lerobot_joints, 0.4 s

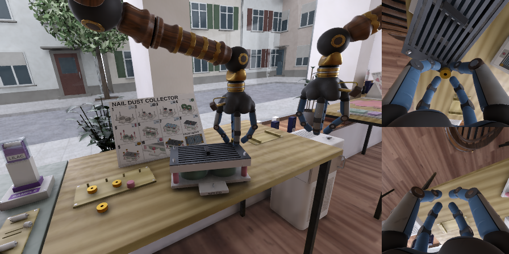R joints 102 94 -129 138 61 -62 23, 314 -477 147, 0 0 -100, 94 33 0, 30, tips 0 -25 178, 25 0 179, 0 25 178, -25 0 179. L joints -5 77 -107 91 76 -73 -28, 481 -238 114, 0 0 -100, 62 78 0, 40, tips 0 30 179, 30 0 179, 0 -30 179, -30 0 179. Torso joints 481. Base. Camera 8 219 378, 83 -47 -31, -51 -86 -6
{"right_j1.pos": 101.7, "right_j2.pos": 93.6, "right_j3.pos": -128.6, "right_j4.pos": 138.1, "right_j5.pos": 61.3, "right_j6.pos": -62.3, "right_j7.pos": 22.9, "right_grip.pos": 16, "right_thumb_x.pos": 0.0, "right_thumb_y.pos": -25.3, "right_thumb_z.pos": 178.5, "right_index_x.pos": 25.0, "right_index_y.pos": 0.3, "right_index_z.pos": 178.8, "right_middle_x.pos": 0.3, "right_middle_y.pos": 24.7, "right_middle_z.pos": 178.4, "right_ring_x.pos": -25.0, "right_ring_y.pos": -0.4, "right_ring_z.pos": 178.6, "left_j1.pos": -5.5, "left_j2.pos": 77.2, "left_j3.pos": -107.3, "left_j4.pos": 90.6, "left_j5.pos": 76.4, "left_j6.pos": -73.0, "left_j7.pos": -28.4, "left_grip.pos": 21, "left_thumb_x.pos": 0.0, "left_thumb_y.pos": 29.8, "left_thumb_z.pos": 178.6, "left_index_x.pos": 30.0, "left_index_y.pos": 0.1, "left_index_z.pos": 178.5, "left_middle_x.pos": 0.3, "left_middle_y.pos": -29.9, "left_middle_z.pos": 178.7, "left_ring_x.pos": -29.8, "left_ring_y.pos": -0.3, "left_ring_z.pos": 178.6, "t1.pos": 480.7, "forward.pos": 0.0, "left.pos": 0.0, "turn_left.pos": 0.0}

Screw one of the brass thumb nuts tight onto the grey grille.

{"right_j1.pos": 101.7, "right_j2.pos": 93.7, "right_j3.pos": -128.6, "right_j4.pos": 138.1, "right_j5.pos": 61.4, "right_j6.pos": -62.3, "right_j7.pos": 22.9, "right_grip.pos": 16, "right_thumb_x.pos": 0.0, "right_thumb_y.pos": -25.3, "right_thumb_z.pos": 178.5, "right_index_x.pos": 25.4, "right_index_y.pos": 0.2, "right_index_z.pos": 179.0, "right_middle_x.pos": 0.8, "right_middle_y.pos": 24.4, "right_middle_z.pos": 178.4, "right_ring_x.pos": -25.3, "right_ring_y.pos": -0.3, "right_ring_z.pos": 178.8, "left_j1.pos": -4.5, "left_j2.pos": 74.1, "left_j3.pos": -104.2, "left_j4.pos": 90.8, "left_j5.pos": 73.5, "left_j6.pos": -76.2, "left_j7.pos": 15.8, "left_grip.pos": 21, "left_thumb_x.pos": 0.0, "left_thumb_y.pos": 30.6, "left_thumb_z.pos": 178.4, "left_index_x.pos": 30.1, "left_index_y.pos": 0.0, "left_index_z.pos": 178.5, "left_middle_x.pos": 0.3, "left_middle_y.pos": -30.7, "left_middle_z.pos": 178.7, "left_ring_x.pos": -29.9, "left_ring_y.pos": -0.3, "left_ring_z.pos": 178.6, "t1.pos": 480.2, "forward.pos": 0.1, "left.pos": 0.0, "turn_left.pos": 0.0}
